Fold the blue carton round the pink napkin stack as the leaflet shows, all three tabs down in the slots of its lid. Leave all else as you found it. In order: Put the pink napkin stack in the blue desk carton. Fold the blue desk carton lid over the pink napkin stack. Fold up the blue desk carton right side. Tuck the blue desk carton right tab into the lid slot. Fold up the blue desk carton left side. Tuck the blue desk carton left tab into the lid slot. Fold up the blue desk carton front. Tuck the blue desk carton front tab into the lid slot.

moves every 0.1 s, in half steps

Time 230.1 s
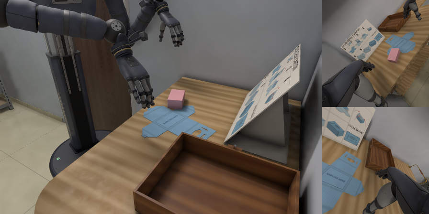C530 R480583410500600500564500423096t515488623i521606624m504606625r487607622l472604602e388515407 L507564517500600500437500578096t515512623i521394624m504394625r487393622l472396602e450573569

hold
B500500496
B500500487
B500500473
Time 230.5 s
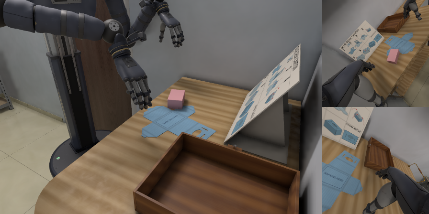C530 R477583407500600500562500421096t515488623i521606624m504606625r487607622l472604602e386515407 L507564514500600500439500579096t515512623i521394624m504394625r487393622l472396602e450573568

R497500497 B500500460
L497498497 B500500448
L497498497 B500500440
R498500500 B500500433
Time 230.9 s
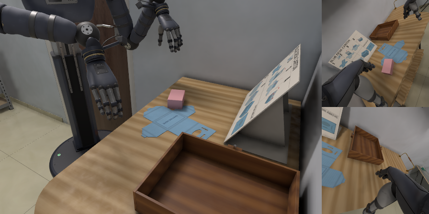C530 R456583392500600500548500412096t515488623i521606624m504606625r487607622l472604602e368515407 L503564493500600500453500588096t515512623i521394624m504394625r487393622l472396602e456573556

R498500500 L500500498 B500500429
B500500427
B500500428
B500500431
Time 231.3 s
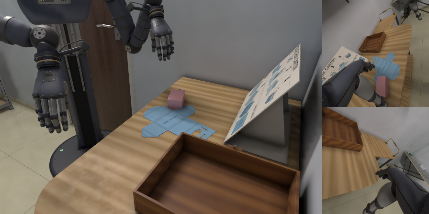C530 R424583379500600500527500404096t515488623i521606624m504606625r487607622l472604602e342515412 L493564466500600500474500596096t515512623i521394624m504394625r487393622l472396602e461573539

B500500436
B500500444
L500500502 B500500453
R502498502 B500500465
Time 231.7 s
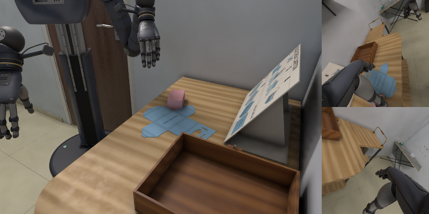C530 R399583373500600500511500401096t515488623i521606624m504606625r487607622l472604602e323515421 L481564448500600500490500599096t515512623i521394624m504394625r487393622l472396602e462573524

L502500502 B500500478
L503500503 B500500491
R504500501 B505500498
L502500502 B516500501
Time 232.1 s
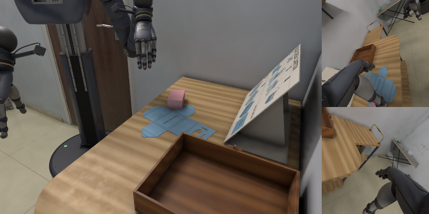C530 R396582372500600500508500400096t515488623i521606624m504606625r487607622l472604602e319515423 L480564445500600500493500600096t515512623i521394624m504394625r487393622l472396602e462573520

B528500501
B539500500
B548500500
B555500500
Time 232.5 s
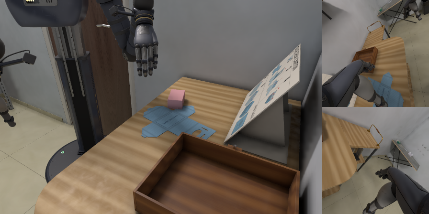C530 R397583353500600500508500400096t515488623i521606624m504606625r487607622l472604602e320515406 L481564426500600500493500600096t515512623i521394624m504394625r487393622l472396602e464573504

B560500499
B563500499
B563500499
B561500499
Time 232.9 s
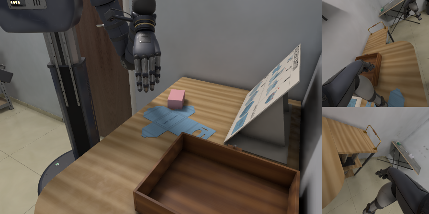C530 R399583329500600500508500400096t515488623i521606624m504606625r487607622l472604602e322515379 L483564401500600500493500600096t515512623i521394624m504394625r487393622l472396602e466572476

B557500499
B550500500
B542500500
B532500500
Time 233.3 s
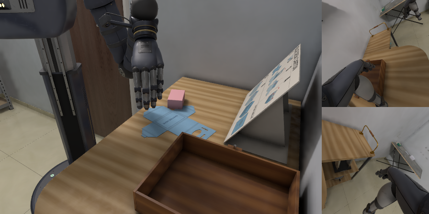C530 R401583304500600500507500400096t515488623i521606624m504606625r487607622l472604602e324515357 L485564376500600500493500600096t515512623i521394624m504394625r487393622l472396602e467572454

B520500500
B508500500
B501500504
B499500511
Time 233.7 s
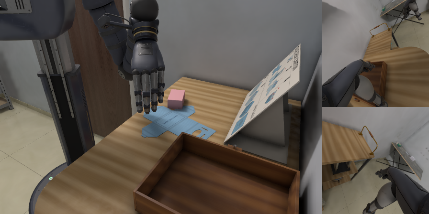C530 R402583301500600500508500400096t515488623i521606624m504606625r487607622l472604602e324515351 L485564374500600500492500600096t515512623i521394624m504394625r487393622l472396602e468572448

B500500521
R503502497 B500500530
L502502498 B500500538
B500500544
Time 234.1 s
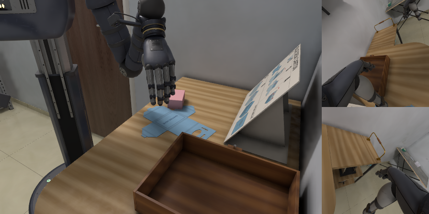C530 R417583303500600500518500402096t515488623i521606624m504606625r487607622l472604602e334515346 L493564384500600500482500598096t515512623i521394624m504394625r487393622l472396602e468572456

L501500506 B500500551
R500498502 B500500558
B500500564
R502500500 B500500569
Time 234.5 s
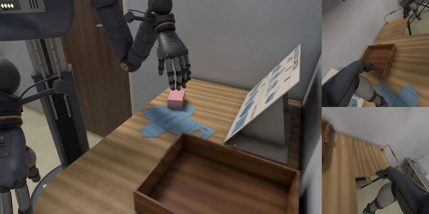C530 R444583312500600500536500407096t515488623i521606624m504606625r487607622l472604602e353515339 L504564405500600500465500593096t515512623i521394624m504394625r487393622l472396602e466572470

B500500573
L500498502 B500500576
B500500578
R500500502 B500500580
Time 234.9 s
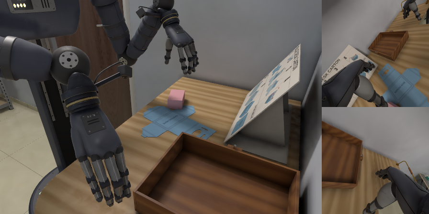C530 R476583330500600500557500418096t515488623i521606624m504606625r487607622l472604602e381515334 L512564435500600500443500582096t515512623i521394624m504394625r487393622l472396602e460572489

B500500580
B500500580
B500500578
B500500576
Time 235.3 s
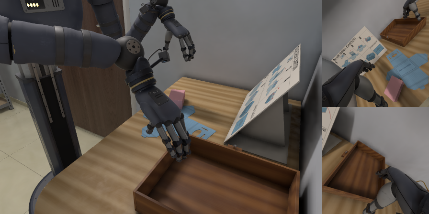C530 R504583356500600500575500434096t515488623i521606624m504606625r487607622l472604602e410515337 L512564466500600500425500566096t515512623i521394624m504394625r487393622l472396602e449572506

L498500500 B500500573
B500500569
B500500563
B500500557
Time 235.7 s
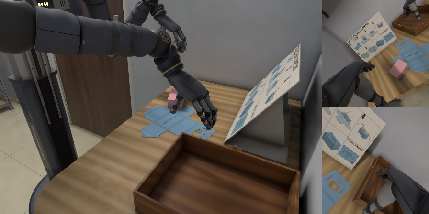C530 R521583382500600500587500451096t515488623i521606624m504606625r487607622l472604602e434515345 L507564492500600500413500549096t515512623i521394624m504394625r487393622l472396602e436572518

R498498498 B500500551
L500500498 B500500544
R499500496 B500500536
B500500528
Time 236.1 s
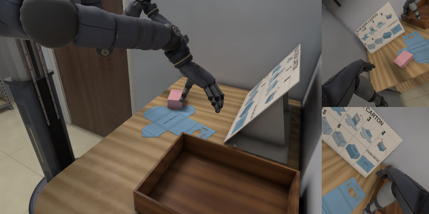C530 R529583400500600500593500463096t515488623i521606624m504606625r487607622l472604602e449515352 L500564507500600500407500538096t515512623i521394624m504394625r487393622l472396602e426572524

L500498498 B500500519
R500500498 B500500511
R499500496 L501500496
L502500498
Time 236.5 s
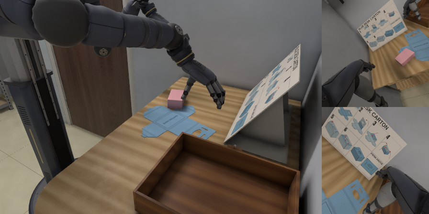C530 R530583404500600500594500465096t515488623i521606624m504606625r487607622l472604602e452515355 L499564510500600500406500535096t515512623i521394624m504394625r487393622l472396602e423572526

hold
hold
hold
hold
R499502506504502501500
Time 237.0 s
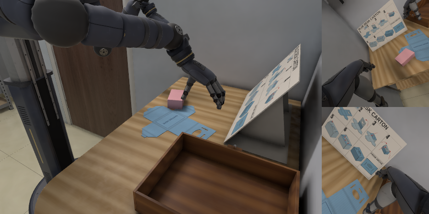C530 R530583404500600500594500465096t515488623i521606624m504606625r487607622l472604602e452515355 L499564510500600500406500535096t515512623i521394624m504394625r487393622l472396602e424572526

R496504521515504501500
R493504542527506502500e500504502
R490504559538512504500e501504504
R490500576548516506500e502510508
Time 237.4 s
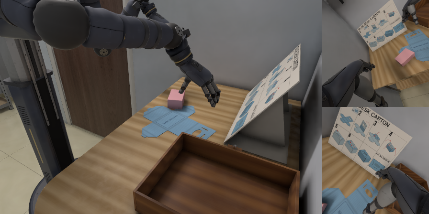C530 R528584415498597524591512460096t515488623i521606624m504606625r487607622l472604602e452516355 L499564510500600500406500535096t515512623i521394624m504394625r487393622l472396602e424573526

R487494591559520508500e500514508
R486484603570526513500e500514508
R484470614580532519500e498520511
R487452618587538524500e499524513
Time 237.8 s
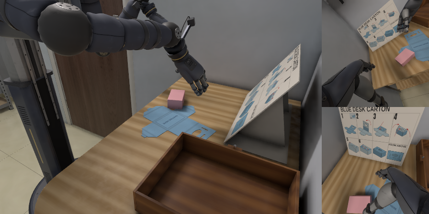C530 R525577441499569572578546457096t515488623i521606624m504606625r487607622l472604602e452520357 L499564510500600500406500535096t515512623i521394624m504394625r487393622l472396602e424572526

R491436617595542532500e497524513
R497418607603546541500e497524513
R504402593607548548500e495526513
R512390573611550558500e495528515
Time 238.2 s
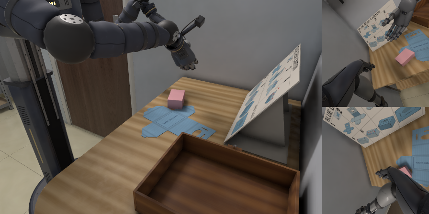C530 R526555465520500598542590491096t515488623i521606624m504606625r487607622l472604602e452525361 L499564510500600500406500535096t515512623i521394624m504394625r487393622l472396602e424572526

R523386550615550567500e493528516
R534390525619548574500e494530518
R543402499622546580500e492532518
R550418477623542584500e490532519
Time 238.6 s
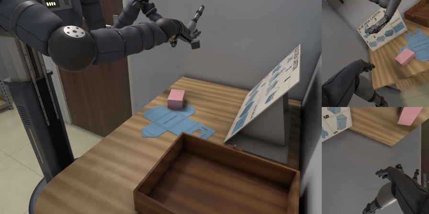C530 R536530467568452555498574567096t515488623i521606624m504606625r487607622l472604602e451531365 L499564510500600500406500535096t515512623i521394624m504394625r487393622l472396602e424573526

R552440458621538584500e490532519
R550464446621536584500e488534519
R544488441620534582500e488532521
R540510438618532579500e488530521
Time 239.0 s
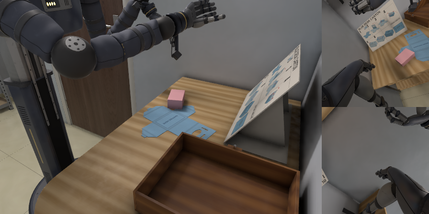C530 R547525454598479503497499600096t515488623i521606624m504606625r487607622l472604602e449537369 L499564510500600500406500535096t515512623i521394624m504394625r487393622l472396602e424573526

R530530442612530574500e488528519
R521544448607530569500e488526519
R513552456600530564500e488524519
R503558465591530560500e489522517
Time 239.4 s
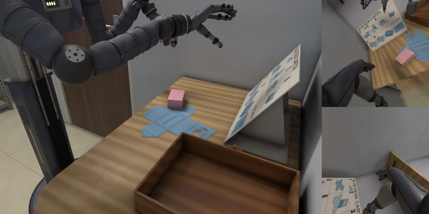C530 R552538441588546489543431558096t515488623i521606624m504606625r487607622l472604602e446543373 L499564510500600500406500535096t515512623i521394624m504394625r487393622l472396602e423572526

R494558475581530554500e491518516
R490554482572528548500e493516514
R487548487562526542500e492512512
R486542493550522534500e494510510
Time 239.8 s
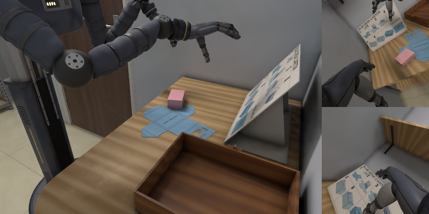C530 R549551438565576507576435508096t515488623i521606624m504606625r487607622l472604602e444546376 L499564510500600500406500535096t515512623i521394624m504394625r487393622l472396602e424572526

R487534497539518528500e496508509
R489526496529514522500e497506507
R492516500519510514500e499504504
R494508501510506506500e498502502
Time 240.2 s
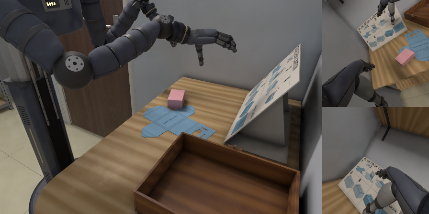C530 R547556438554582517584447489096t515488623i521606624m504606625r487607622l472604602e443548377 L499564510500600500406500535096t515512623i521394624m504394625r487393622l472396602e424573526

hold
R500500498
hold
hold
R479542480500518516500t500505501i500495501m500494500r500494500l500496502 L527530455500496500500t500495501i500505501m500506500r500506500l500504502e499498506
